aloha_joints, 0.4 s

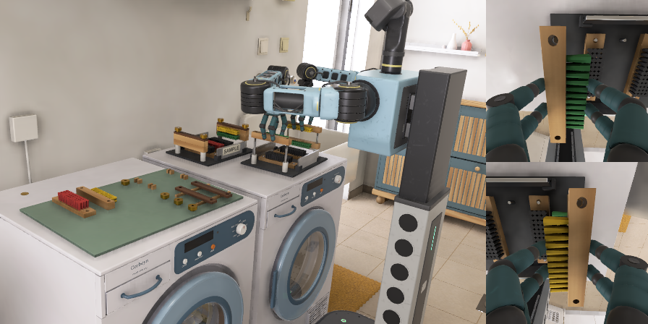R joints 82 51 -78 106 -93 97 -39, 465 -200 980, 0 0 -100, 7 -100 0, 44, tips 19 -29 130, 19 31 131, -19 30 131, -19 -29 131. L joints 87 22 -83 95 -92 96 -13, 450 29 983, -1 0 -100, 6 -100 0, 44, tips 18 29 130, 19 -30 131, -19 -30 131, -19 30 131. Torso joints 698. Base. Camera -491 1463 1420, 57 -76 -30, -79 -61 6
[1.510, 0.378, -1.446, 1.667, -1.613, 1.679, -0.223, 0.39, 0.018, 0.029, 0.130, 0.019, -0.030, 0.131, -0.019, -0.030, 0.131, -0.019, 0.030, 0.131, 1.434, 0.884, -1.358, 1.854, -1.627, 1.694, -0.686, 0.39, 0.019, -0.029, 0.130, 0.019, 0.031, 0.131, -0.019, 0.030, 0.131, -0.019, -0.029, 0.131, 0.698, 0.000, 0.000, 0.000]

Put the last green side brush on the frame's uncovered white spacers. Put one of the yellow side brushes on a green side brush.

[1.480, 0.380, -1.471, 1.669, -1.644, 1.646, -0.225, 0.26, 0.018, 0.010, 0.125, 0.019, 0.003, 0.119, -0.019, 0.003, 0.118, -0.019, -0.002, 0.119, 1.400, 0.889, -1.378, 1.857, -1.660, 1.656, -0.689, 0.26, 0.019, -0.009, 0.124, 0.019, -0.002, 0.119, -0.019, -0.002, 0.119, -0.019, 0.002, 0.119, 0.698, 0.000, 0.000, 0.000]
